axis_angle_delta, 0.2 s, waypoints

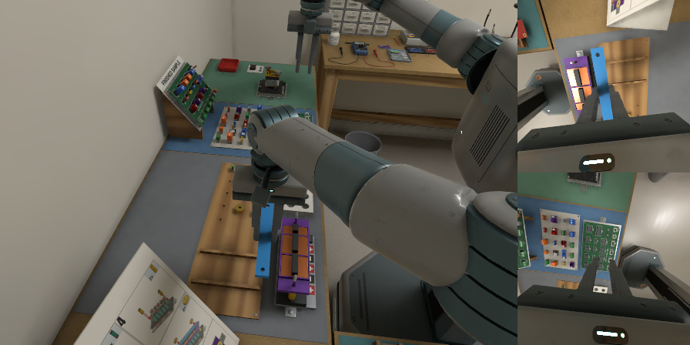R 557 -317 234, 0 1 -100, -100 -7 -1, 28. L 582 285 131, 1 0 -100, 100 9 1, 25. Base. Camera 539 695 669, 11 -74 -67, -98 -17 3

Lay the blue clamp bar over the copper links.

right position: 0.0 0.0 0.0
left position: -5.5 -1.2 0.8; rotation: 0.08 0.60 -0.80 1.3; gripper: 1.4
base: 0.0 0.0 0.0
